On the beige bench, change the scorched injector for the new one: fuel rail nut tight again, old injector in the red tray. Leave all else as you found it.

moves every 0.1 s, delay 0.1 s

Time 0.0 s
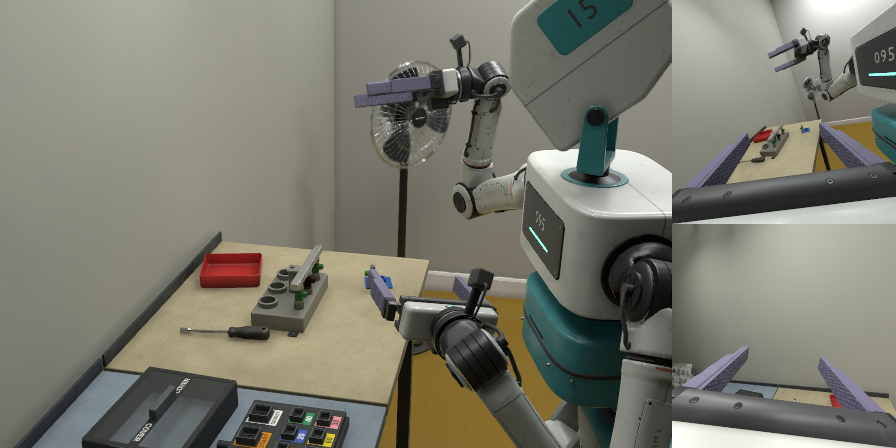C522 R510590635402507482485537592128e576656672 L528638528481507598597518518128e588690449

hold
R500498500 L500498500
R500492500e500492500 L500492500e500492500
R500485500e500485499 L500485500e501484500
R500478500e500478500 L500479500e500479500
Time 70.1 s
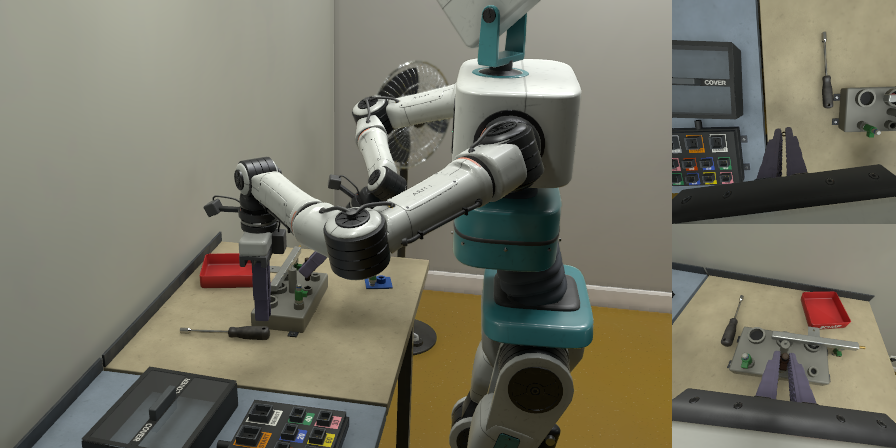C522 R481684636437577514522500598015e520617700 L465677572500600500510500599007e505614509

hold
hold
R500495500502498499500
R499489501504496498500
R497480503509492497500
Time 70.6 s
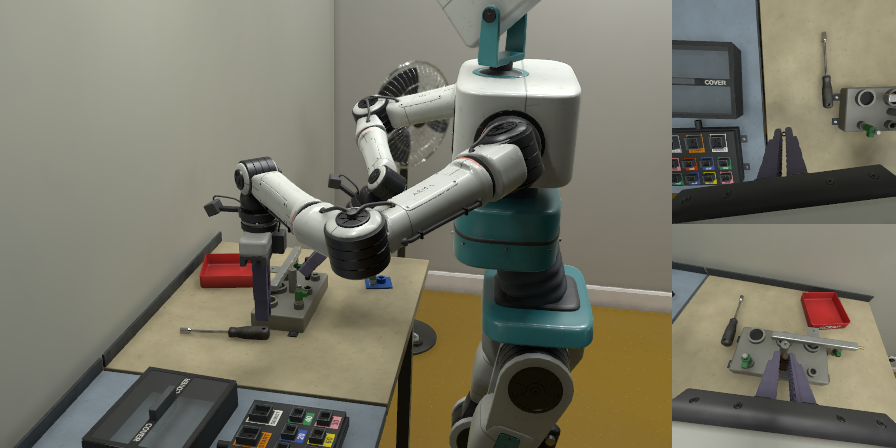C522 R481683636438577515520497598015e519615700 L465677572500600500510500599007e505614509

R495472505513488495500
R491466508517485493500
R488463511521482492500
R484465514522480490500
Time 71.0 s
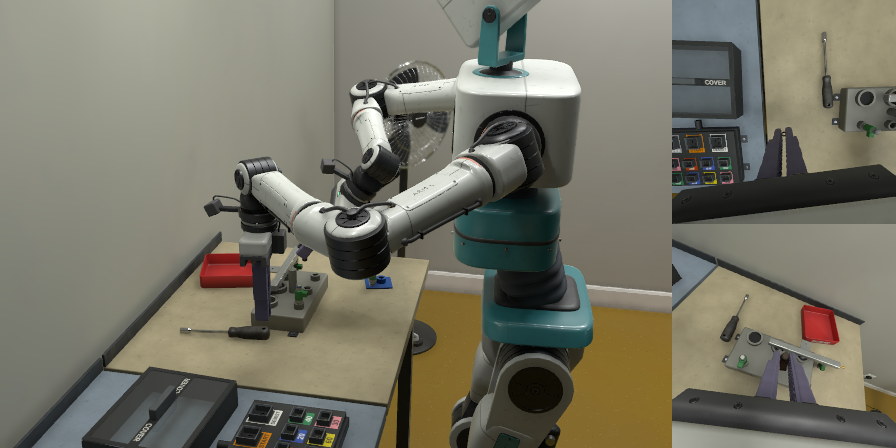C522 R478670639441578520500475597015e517601699 L465677572500600500510500599007e505614509

R480469517521479489500
R477474520521479489500
R475479521521479489500
R474485522520479489500
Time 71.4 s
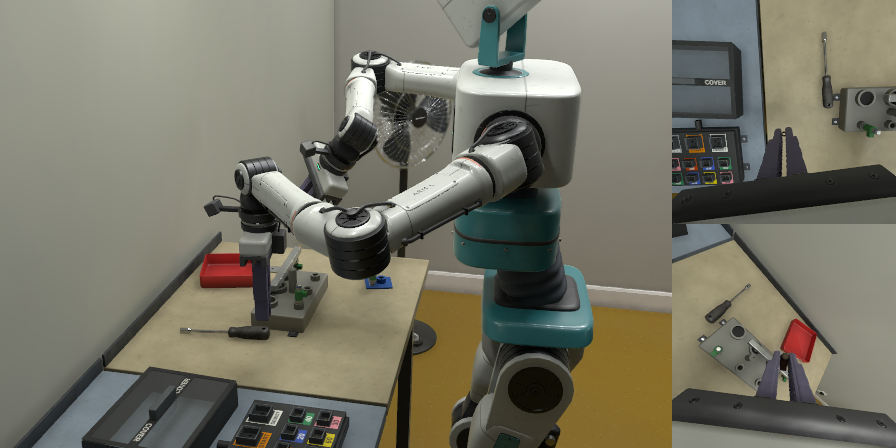C522 R469657647446580527465449579015e518588701 L465677572500600500510500599007e505614509

R472489523520478488500
R471495525520478487500
R471501524519478487500
R472507524519478486500
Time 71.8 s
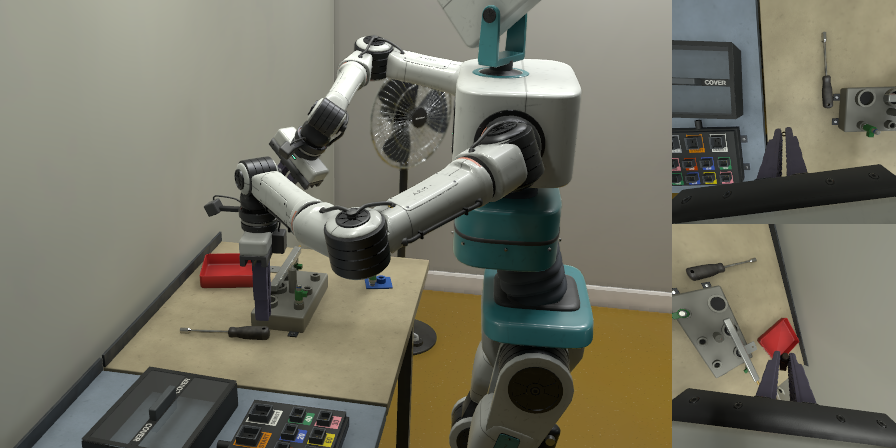C522 R457654657452580535434441546015e518582700 L465677572500600500510500599007e505614509

R473512523518478485500
R474517522518478485500
R475523521517478485500
R478529519517478484500
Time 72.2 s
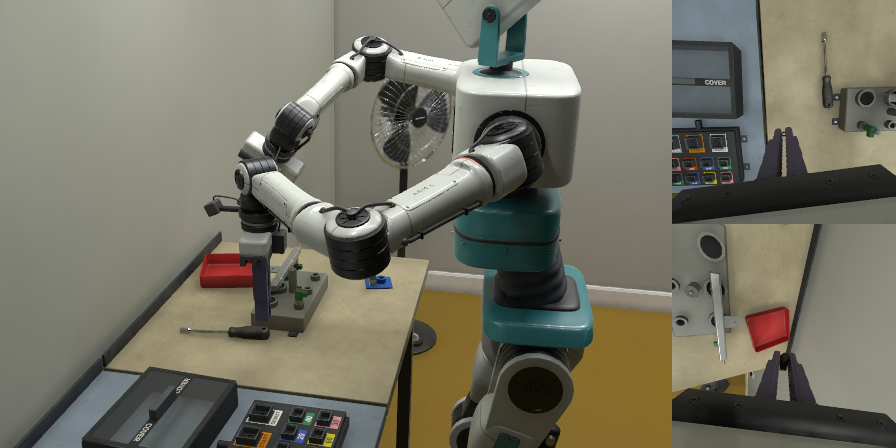C522 R445660667458580542413451505015e516585696 L465677572500600500510500599007e505614509

R480534518516478483500
R483540515516478483500
R486543512515479483500
R491541508512482485500
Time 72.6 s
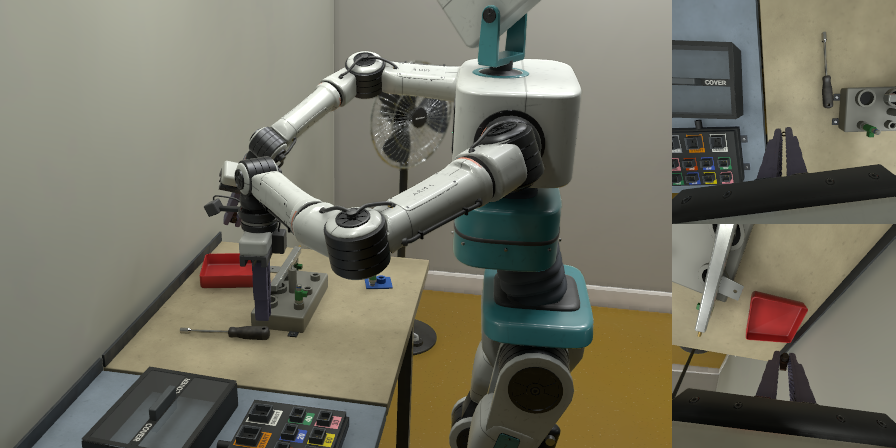C522 R437676674464580549408479468015e513596686 L464677572500600500510500599007e505614509

R495535505509485488500
R498525502506490492500
R499514501504494496500
R500507500
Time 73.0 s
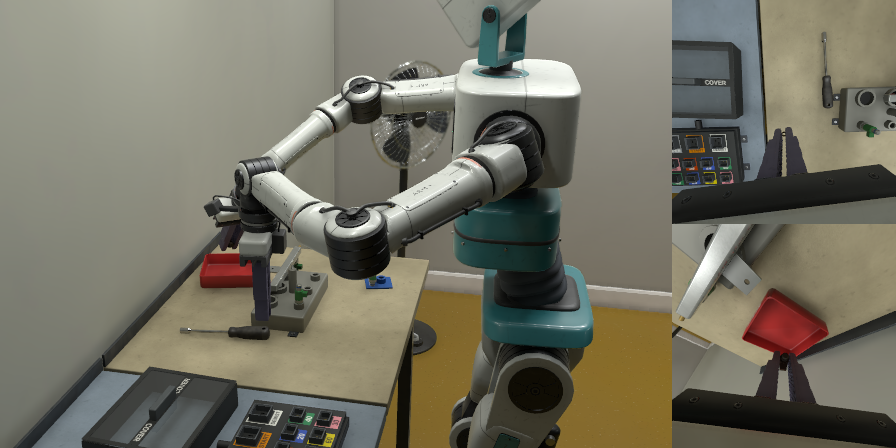C522 R434689676468579552414498449015e512604680 L464677572500600500510500599007e505614509

R500503500501499499500
R500501500
hold
hold
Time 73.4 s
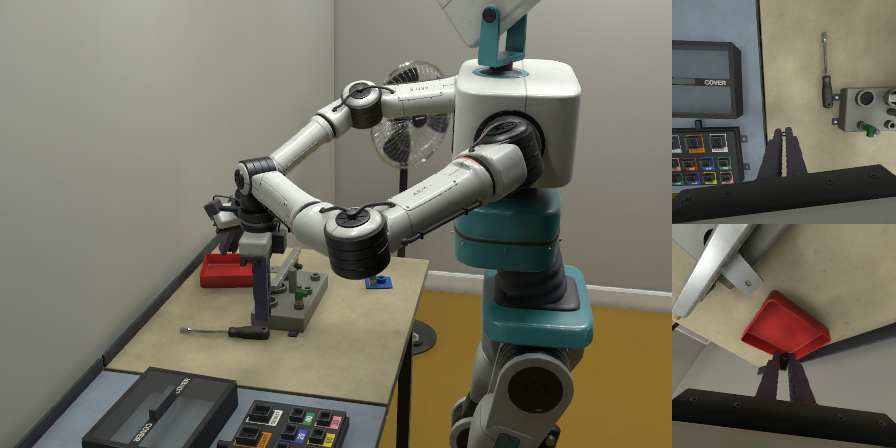C522 R434690677468579553415500448015e512605679 L464677572500600500510500599007e505614509

hold
R500504500
R500510500
R500519499
R500524499
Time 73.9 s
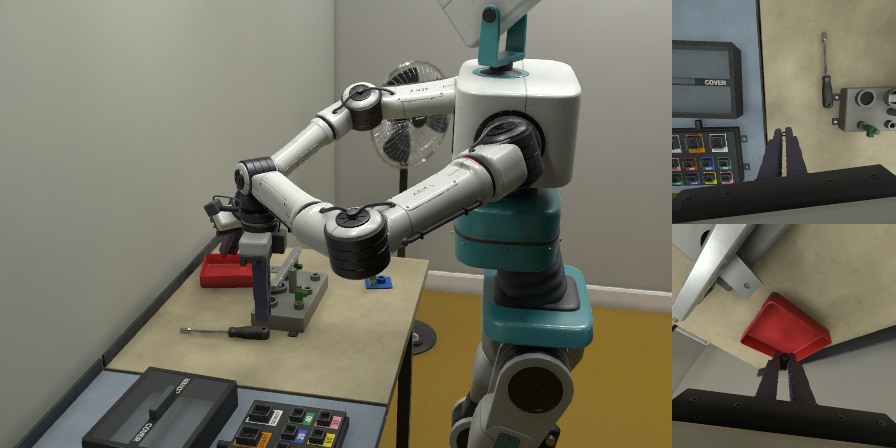C522 R434693677468579553415500448015e513608678 L465677572500600500510500599007e505614509

R500523500
R500518500
R500512501
R500507500
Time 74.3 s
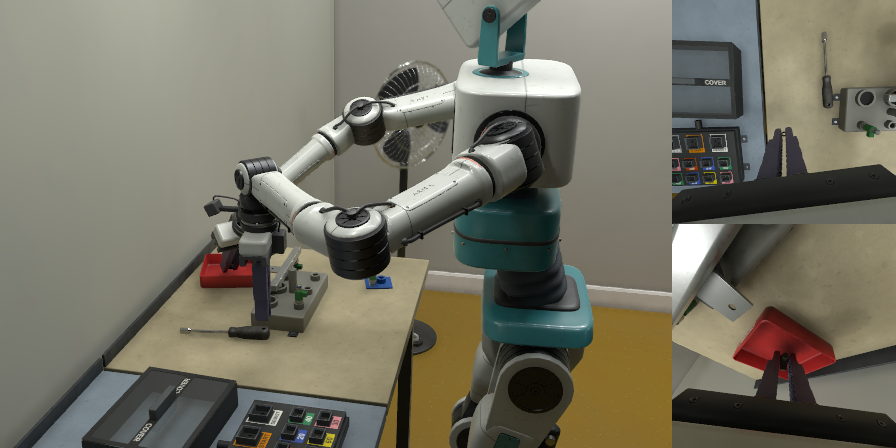C522 R434702677468579553415500448015e514614674 L465677572500600500510500599007e505614509

R499503499
R500502499
hold
R500501501
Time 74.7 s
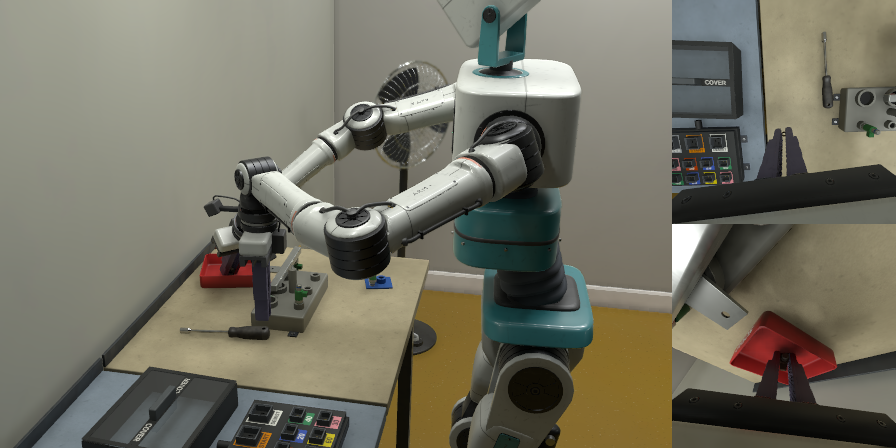C522 R434704676468579553415500448015e514615673 L464677572500600500510500599007e505614509

hold
hold
hold
R500500500500500500522
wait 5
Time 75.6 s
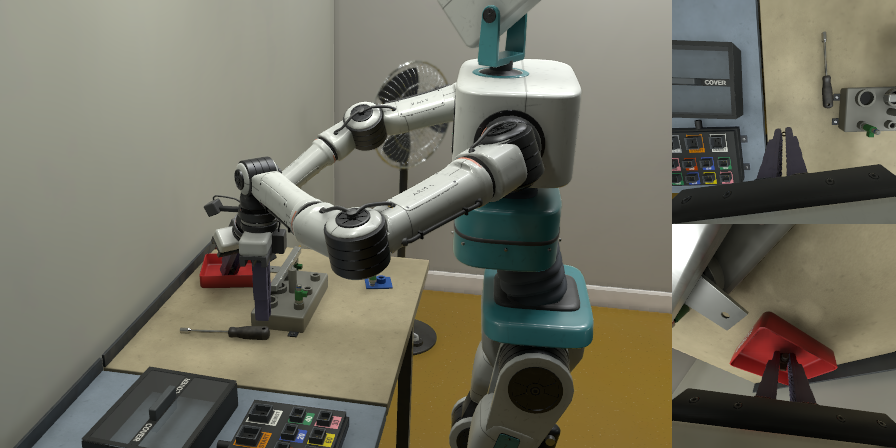C522 R434704677468579553415500448015e514615673 L465677572500600500510500599007e505614509

hold
hold
hold
hold
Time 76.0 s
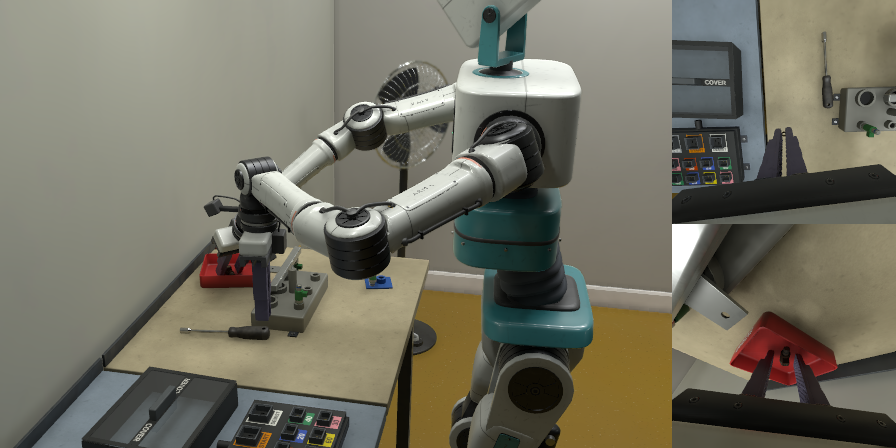C522 R434704677468579553415500448037e514615673 L465677572500600500510500599007e505614509

hold
hold
R501495498
R503488496
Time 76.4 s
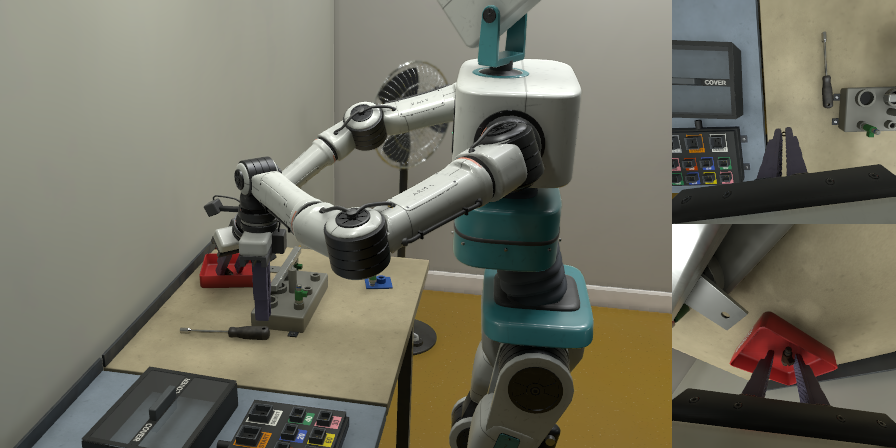C522 R434703676468579553415500448037e514614674 L464677572500600500510500599007e505614509

R504479494
R506471492500499499500
R512468491499498495500
R519470491497496490500
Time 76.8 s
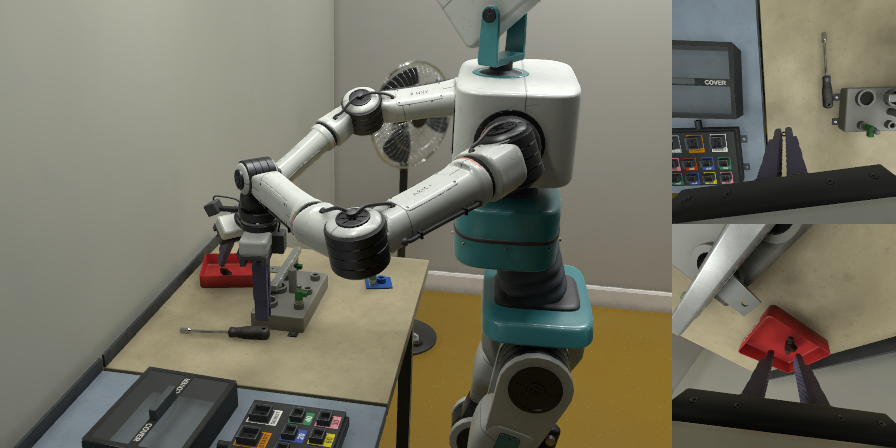C522 R438692673469580552416502446037e512605679 L464677572500600500510500599007e505614509

R529477493496492482500
R540484494494489474500
R551489494492487471500
R560492494490486471500
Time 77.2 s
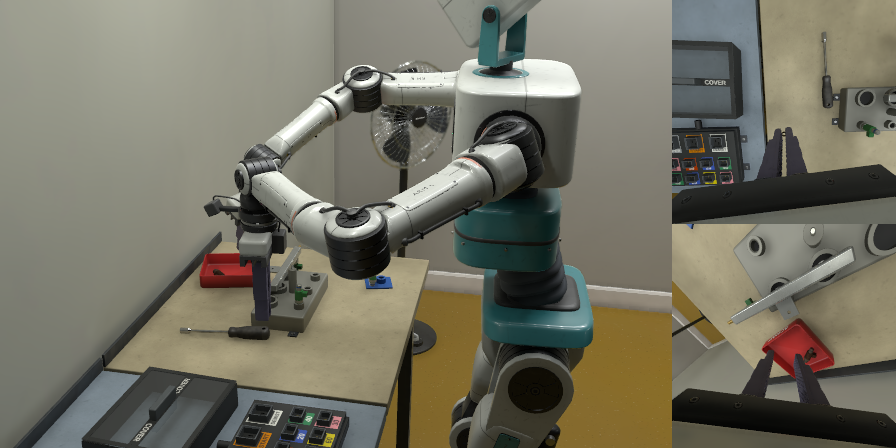C522 R451684670486589543426520435037e513597686 L464677572500600500510500599007e505614509

R565496494488485472500
R567500493487485473500
R567503493485485474500
R567505492483485475500e513508530
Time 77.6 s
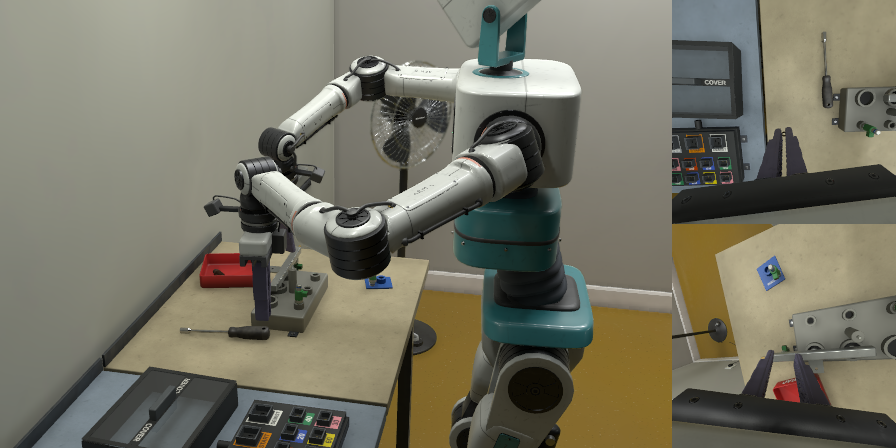C522 R482683667519595524458530414037e518595703 L465677572500600500510500599007e505614509

R564509492481485476500e514513527
R559512493480485478500
R547514494481487481500
R534513495483490484500
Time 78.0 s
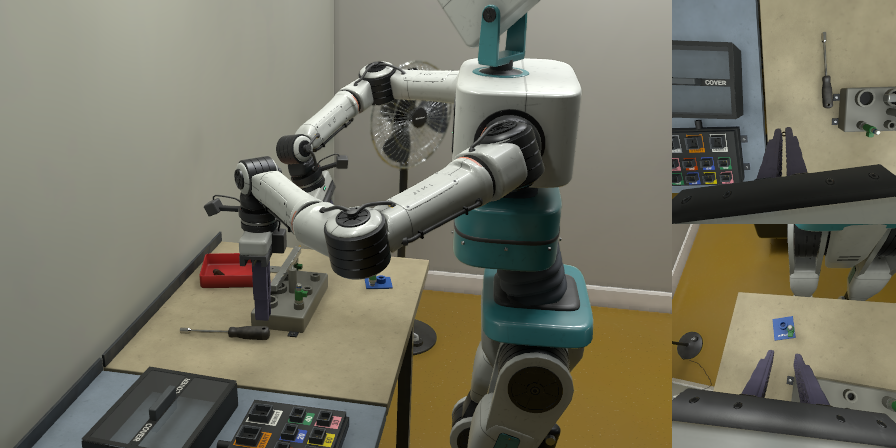C522 R507687664544589505485512402037e524602714 L465677572500600500510500599007e505614509

R520509496488493489500
R510506498493496494500
R504503499
R502501500499500499500
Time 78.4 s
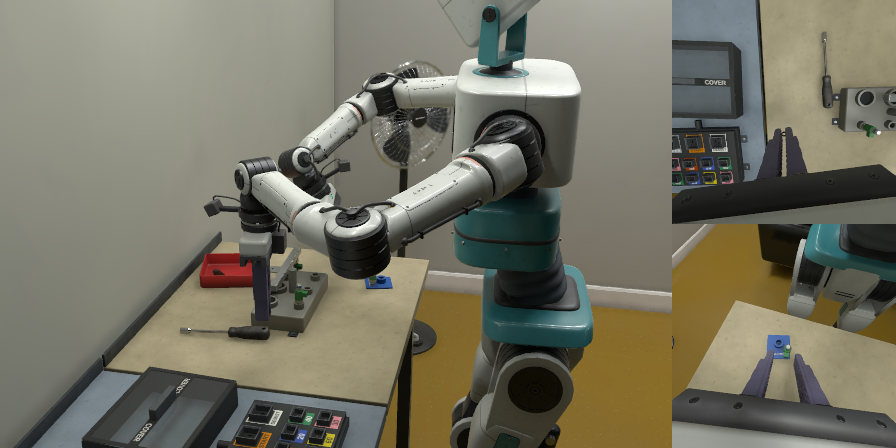C522 R512690663554584497493501400037e526607715 L465677572500600500510500599007e505614509

hold
hold
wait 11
R500499498499499503500
R500496496498499506500
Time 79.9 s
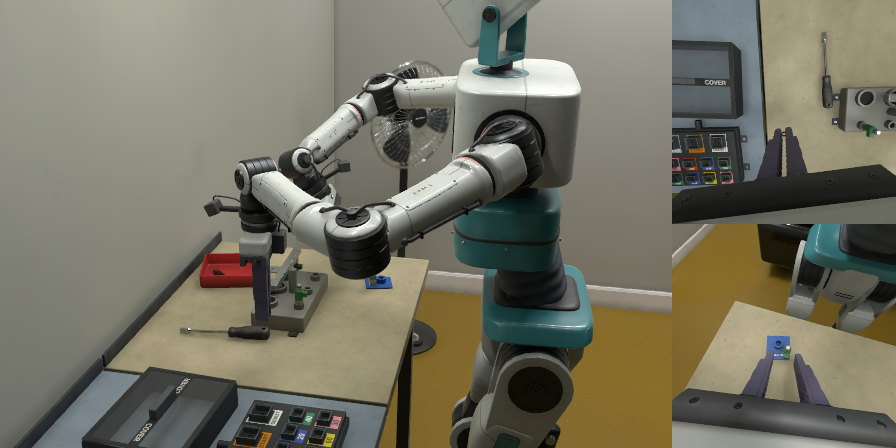C522 R513690663554584497493500400037e526607716 L464677572500600500510500599007e505614509

R500495496497499507500
R500496497497500506500
R500498498
R500499499500500501500
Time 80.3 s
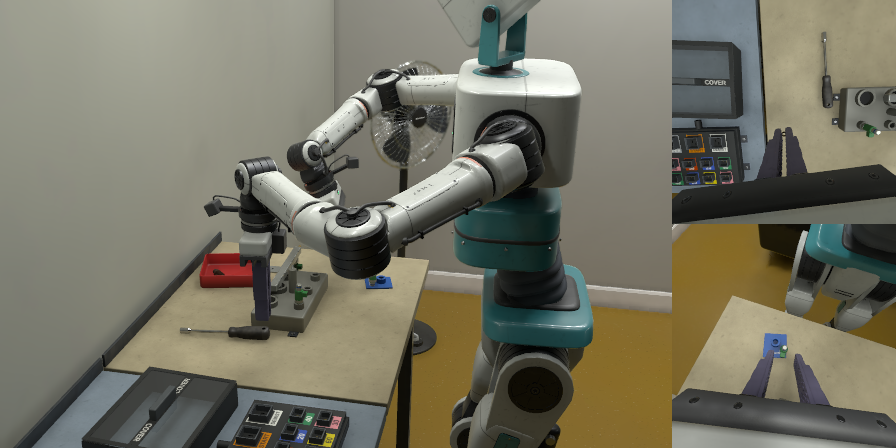C522 R513688661546589494494496400037e529605720 L465677572500600500510500599007e505614509

hold
R500500500500500501500
hold
hold
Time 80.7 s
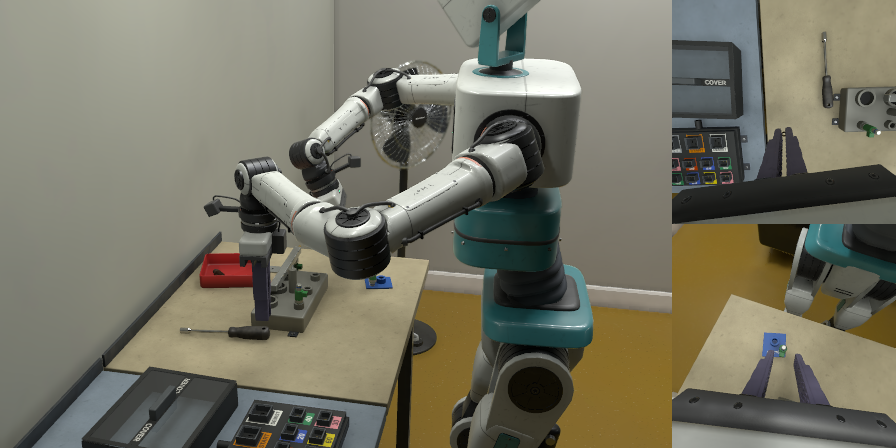C522 R513688661545589494494496400037e529605720 L464677572500600500510500599007e505614509

hold
R502502501500502499500
R504505501500505500500
R509513501500506500500
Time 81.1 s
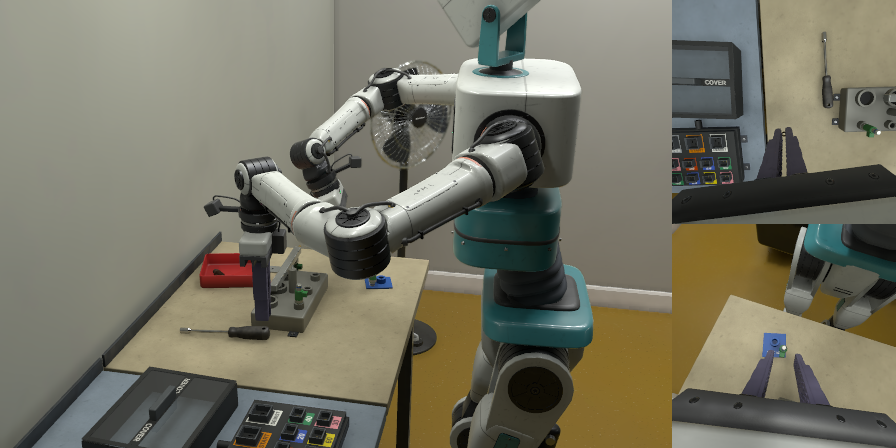C522 R513689661545589492491496400037e530605721 L464677572500600500510500599007e505614509

R512521499500504500500
R512523498500502500500
R510520498
R507513499
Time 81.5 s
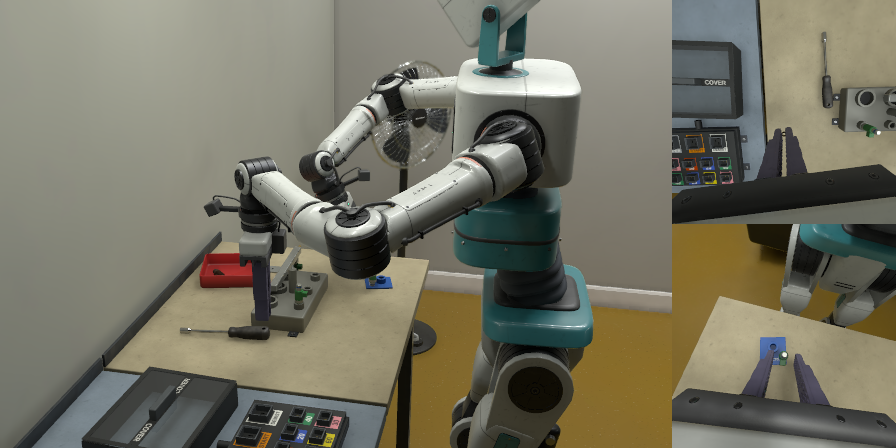C522 R518697661544589491487496401037e531609722 L464677572500600500510500599007e505614509

R504507500
R501503500
R500502500
hold
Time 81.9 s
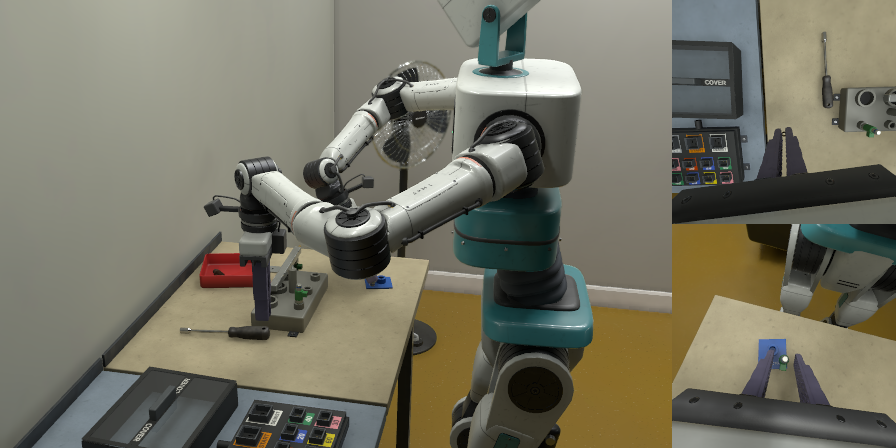C522 R519700661544589491487496401037e532611722 L465677572500600500510500599007e505614509

hold
hold
R500500500500500500463
hold
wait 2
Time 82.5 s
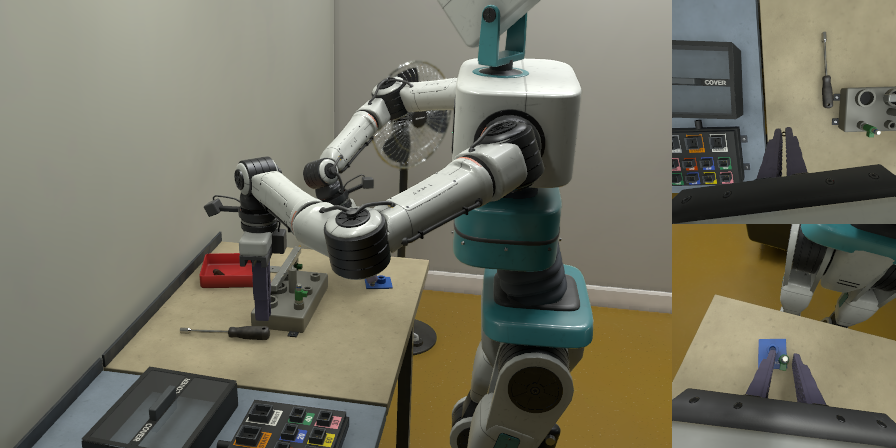C522 R519700661544589491487496401016e532611722 L465677572500600500510500599007e505614509

hold
hold
R500498500
R500495500e498493500
R500491500e499493501
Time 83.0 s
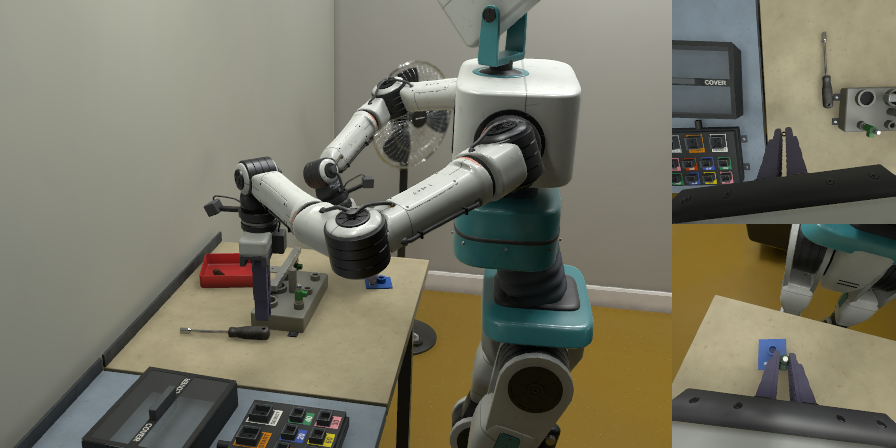C522 R519699661544589491487496401015e532610722 L465677572500600500510500599007e505614509

R500486499e500493502
R501486500
R500490500
R500495500
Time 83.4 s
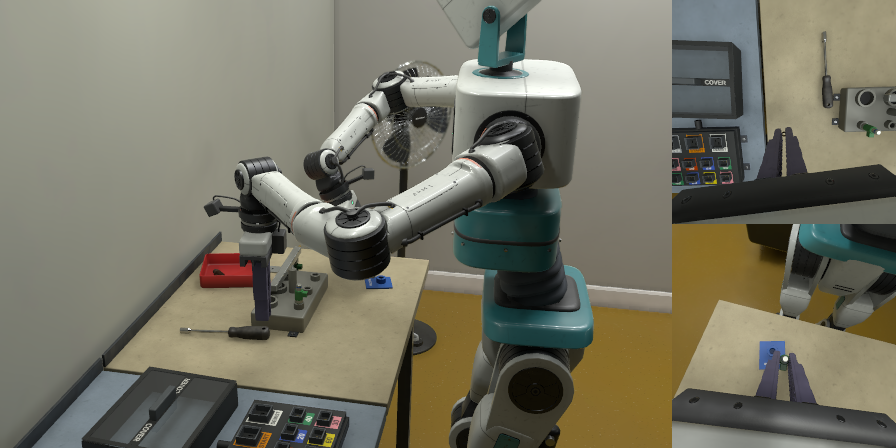C522 R519694661544589491487496401015e532608723 L465677572500600500510500599007e505614509

R500497500
R500498500
hold
hold
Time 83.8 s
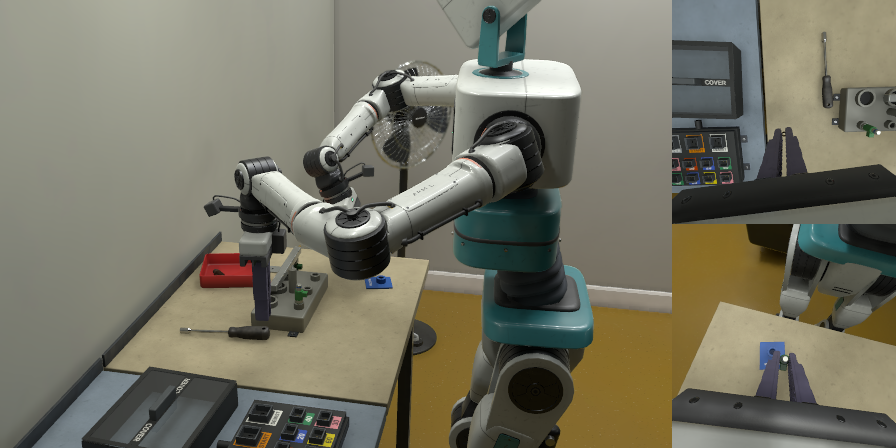C522 R519693661544589491487496401015e532607723 L464677572500600500510500599007e505614509

hold
R499499499501503500500
R498498498503506501500
R496497497506511503500
R494496496509517505500
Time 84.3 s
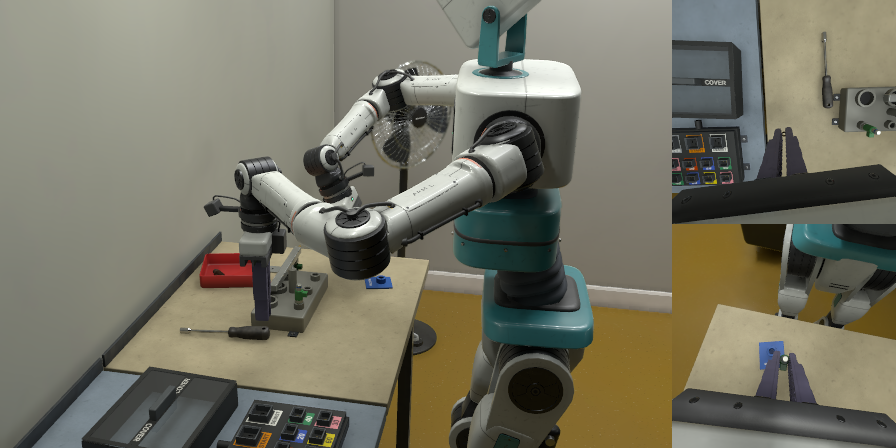C522 R519693660543590491481499402015e532606723 L464677572500600500510500599007e505614509

R491495495511523506500
R489495493512527506500
R488495492511529507500
R488495492511529508500
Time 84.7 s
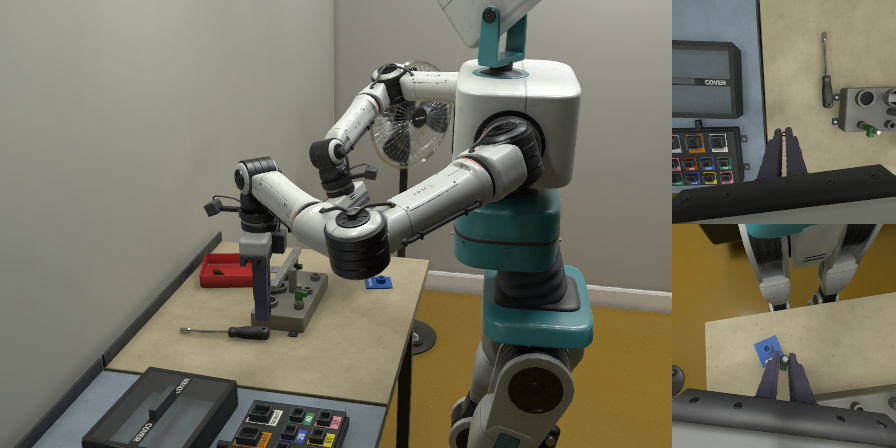C522 R515691658532595493447512416015e531603723 L465677572500600500510500599007e505614509

R488495492510530508500e495488495
R487496491508531508500e494489493
R486496491507531508500
R487496491507531508500
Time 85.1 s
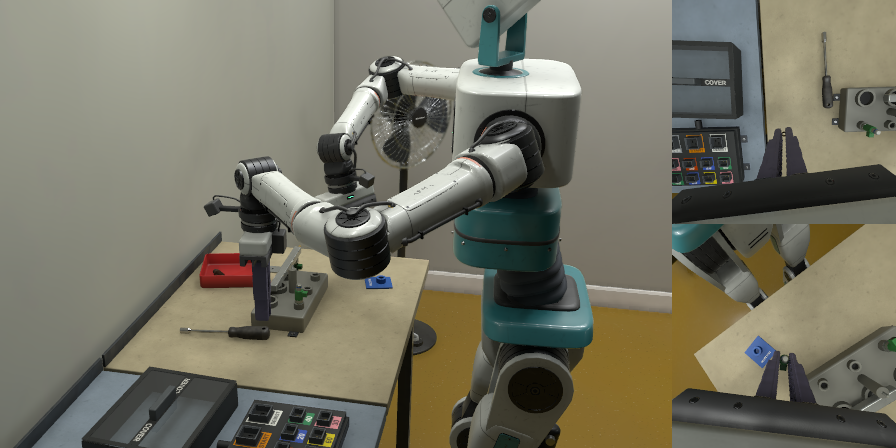C522 R508689653515599496411512455015e529598720 L465677572500600500510500599007e505614509

R487496491505531508500
R486497491504531509500
R486498491503532510500
R486498491502532510500
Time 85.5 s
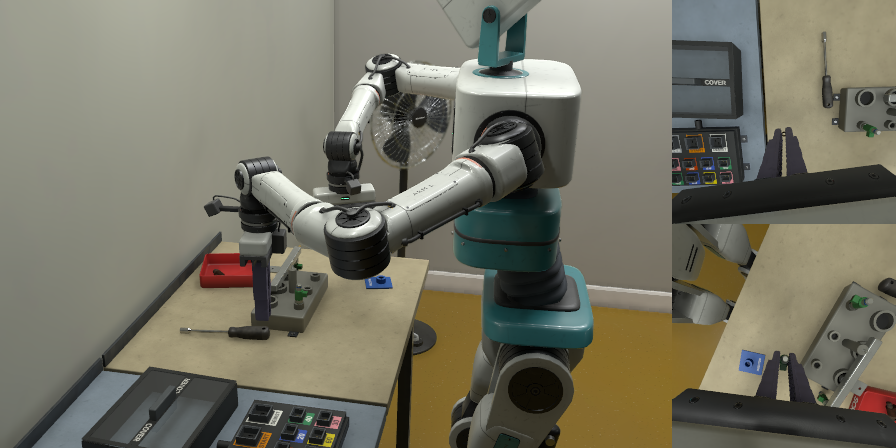C522 R502687650501600499400501501015e526596717 L465677572500600500510500599007e505614509

R486497491501532509500
R486497491500531509500
R486498490499531510500e493499491
R486499490497531511500
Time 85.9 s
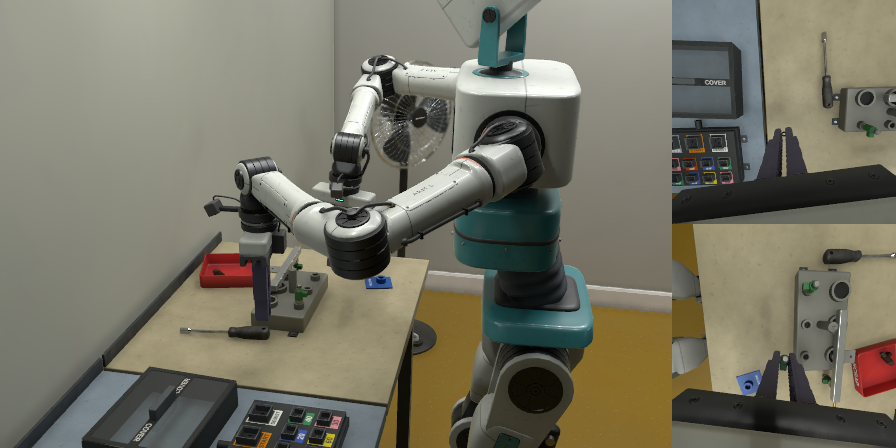C522 R496686646487599502412487546015e523596713 L464677572500600500510500599007e505614509

R487498491496531511500
R487498491495531511500
R487499491494531511500
R487499491493530511500
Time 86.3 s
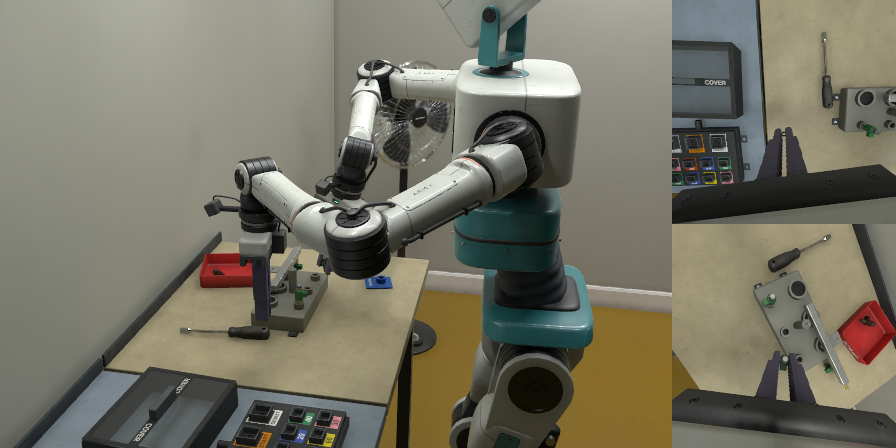C522 R490686641472596505445480581015e521600709 L465677572500600500510500599007e505614509

R488499492492530511500
R488499493491529512500
R488499493490529512500e497513490
R489498492489528512500e497513489
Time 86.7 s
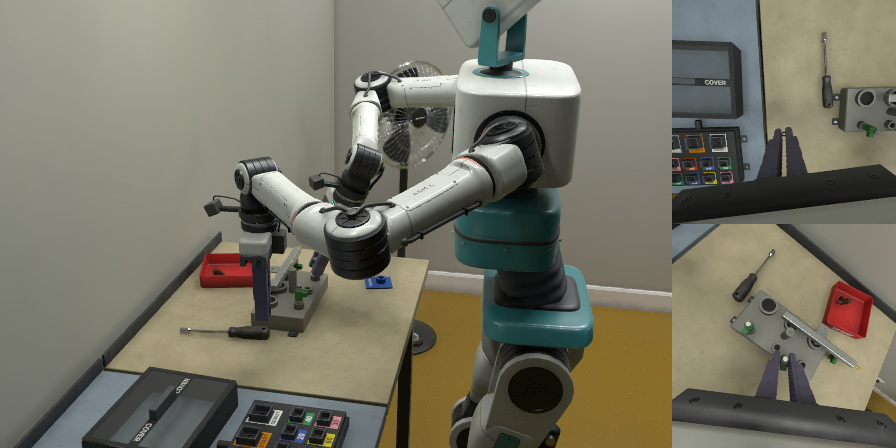C522 R486685639460592507483485597015e520604707 L465677572500600500510500599007e505614509

R490498494490524511500
R493499495492519509500
R496499497494513506500
R498500499496507503500
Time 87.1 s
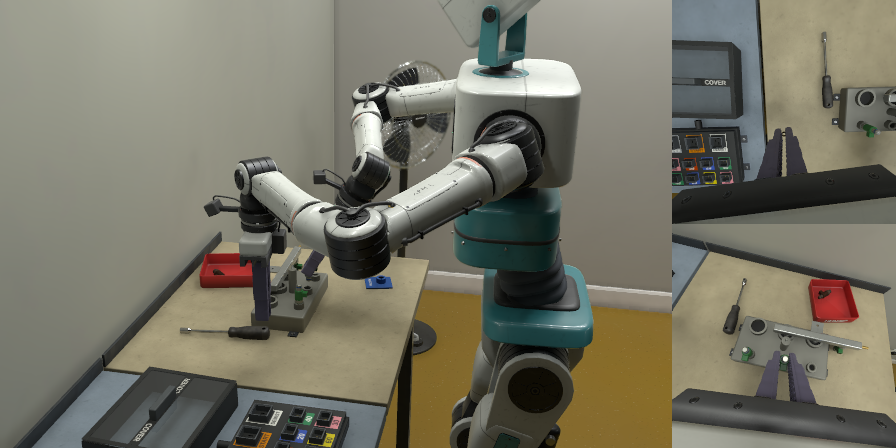C522 R482685636450586510517498598015e519610703 L465677572500600500510500599007e505614509

R499500499498503501500
hold
R499500500500501501500
hold
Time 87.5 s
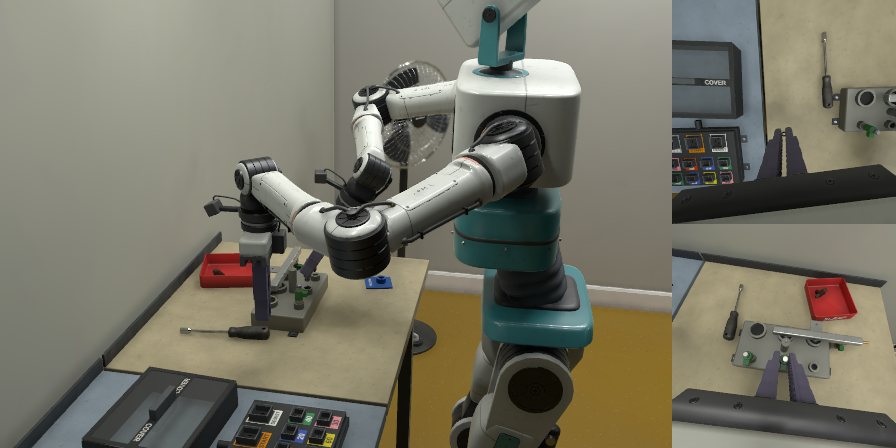C522 R481684636449585510522501598015e519612702 L465677572500600500510500599007e505614509

R500500500500500500500
hold
hold
R500504500500499498500
R501508500499499496500
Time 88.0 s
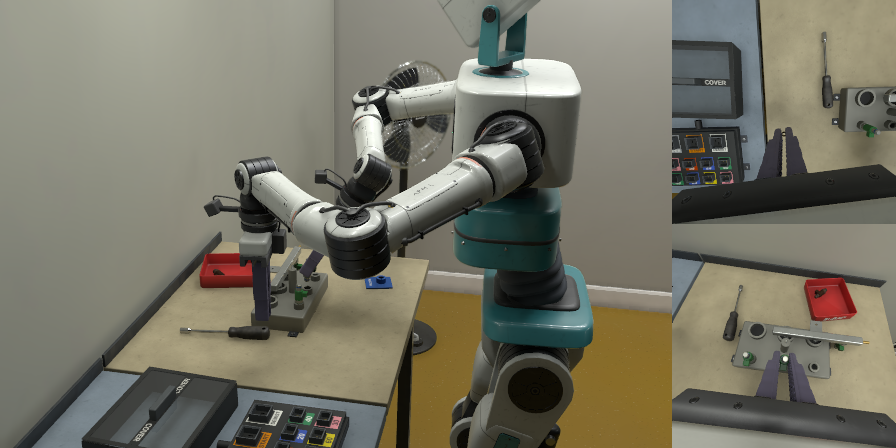C522 R481685636449585510522502597015e519612702 L465677572500600500510500599007e505614509

R501511500499499497500
R500512500
R500512500
R501511500
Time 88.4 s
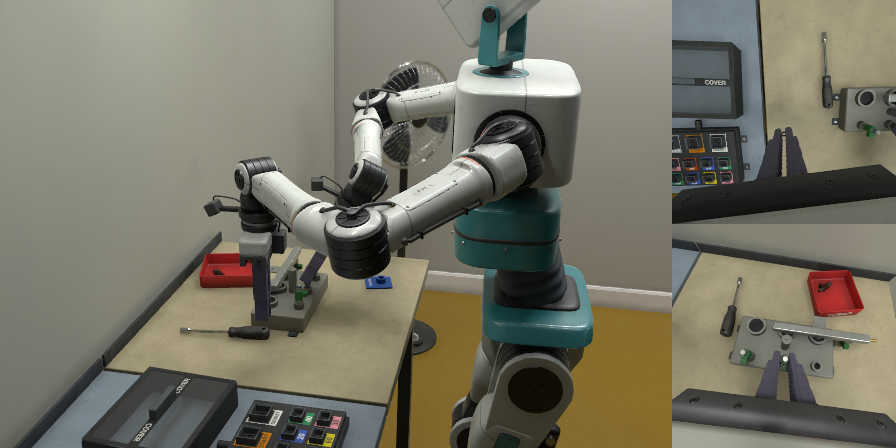C522 R481689636452587509521501598015e520614703 L465677572500600500510500599007e505614509

R501512500
R501513500
R501513500
R501515500
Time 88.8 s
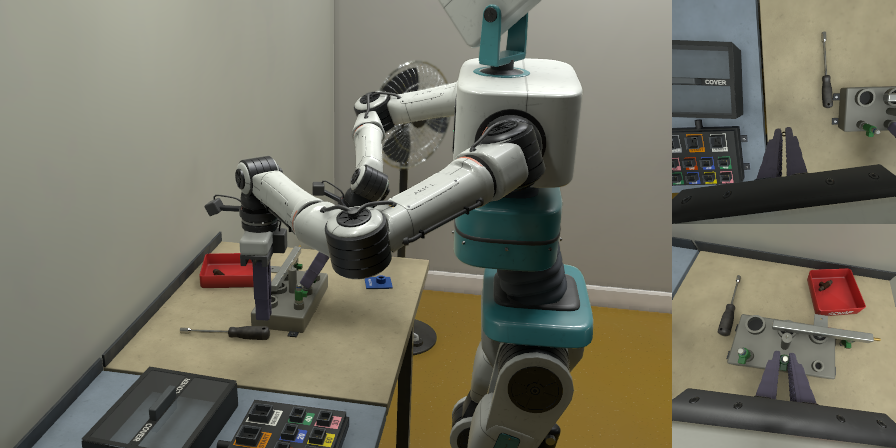C522 R481691636451586510521501598015e520615702 L465677572500600500510500599007e505614509

R501516500
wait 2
R501519500
R501521500
hold
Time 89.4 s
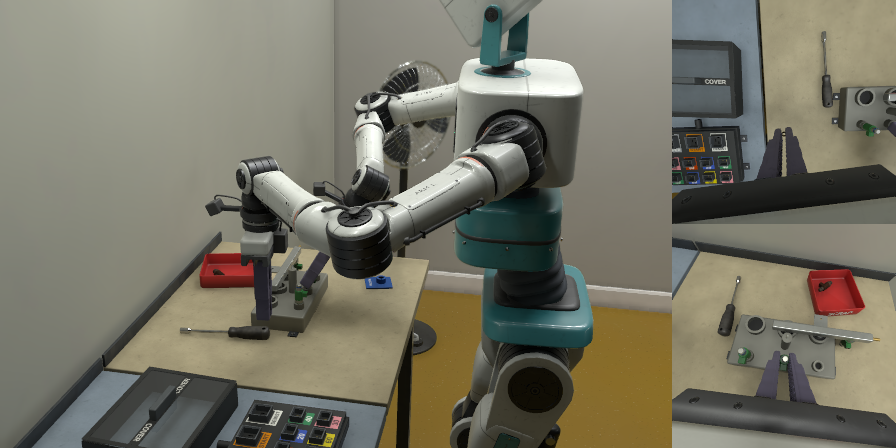C522 R481691636450586510521501598015e520616702 L465677572500600500510500599007e505614509

R501522500
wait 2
R501517500e501504500
R501512500e500500501
R501507500
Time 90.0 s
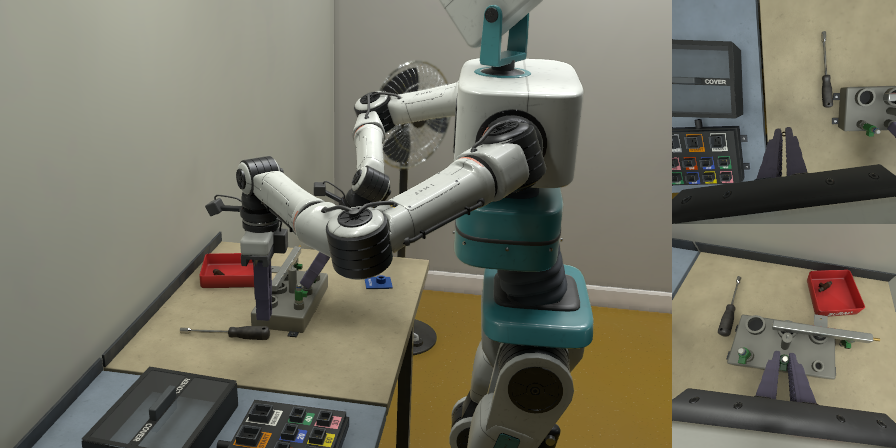C522 R481691636450586510521501598015e520615702 L465677572500600500510500599007e505614509

R501503500499500498517
R501502500
hold
hold
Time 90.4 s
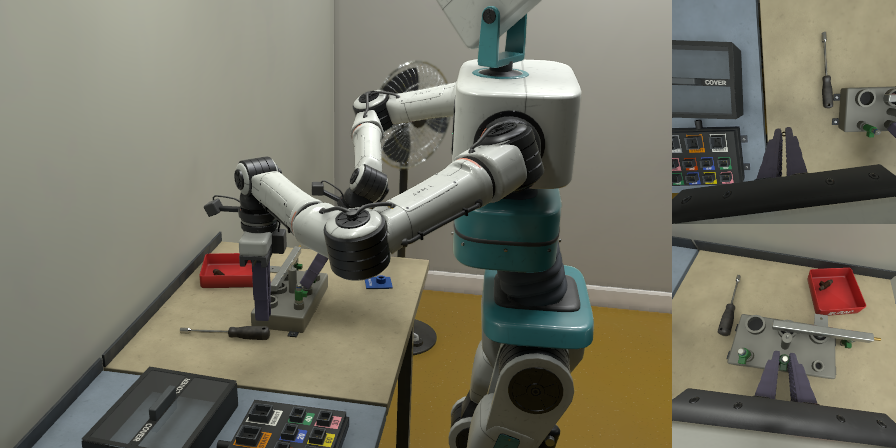C522 R482692636452587509521502598032e520615702 L464677572500600500510500599007e505614509

hold
hold
R502495499
R506489499
R510481498501500501500
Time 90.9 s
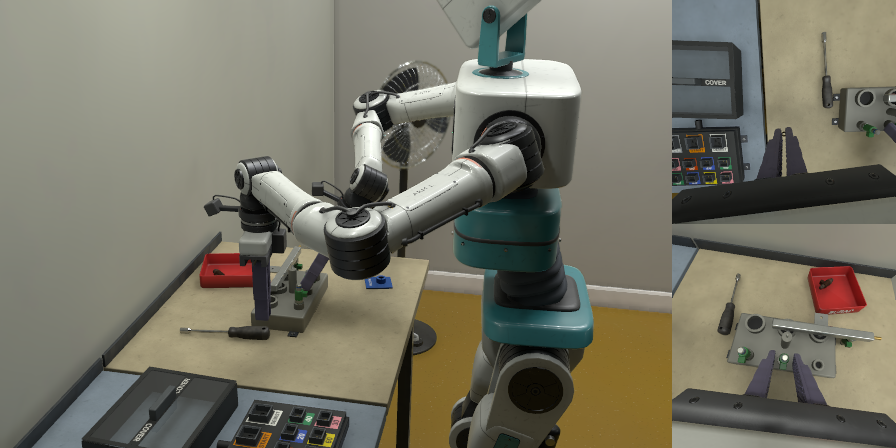C522 R482690635452587509521502598032e520614703 L464677572500600500510500599007e505614509

R513475498501498502500
R511474502501493500500
R506477508501487498512
R500482514501480495500
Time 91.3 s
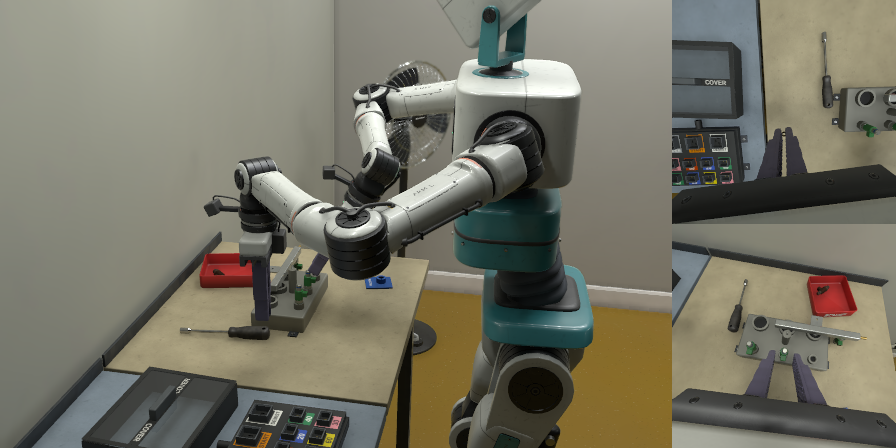C522 R487680636451587506514501599032e521608707 L465677572500600500510500599007e505614509

R496486518501475494500
R492490522501473494500e527476542
R491493526500473495500
R490495528499474497500
